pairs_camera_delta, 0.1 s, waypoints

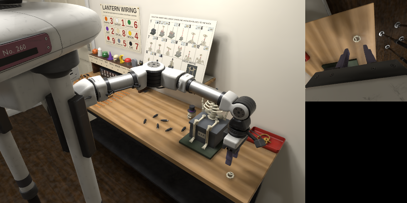R 301 215 808, 2 87 50, -68 37 -63, 43. Base. Camera 1482, -2 -87 -50

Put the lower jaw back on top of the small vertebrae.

position x=+3 y=+39 z=+12 rotation rx=-0.3 ry=+0.0 rz=-0.6 | base forward=+0 left=+0 turn_left=+0.0
